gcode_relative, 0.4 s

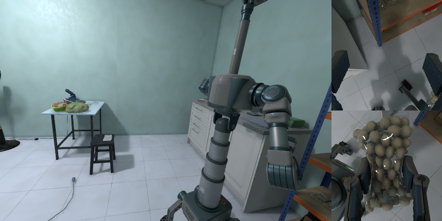R 295 -217 108, 46 27 -84, 49 -87 -1, 41. L 482 -135 258, 50 -46 -73, -68 -74 0, 96. Base. Camera -752 -576 584, 47 85 -25, 88 -46 9

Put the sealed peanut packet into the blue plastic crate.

M100 (base) 32.2 -29.7 6.1
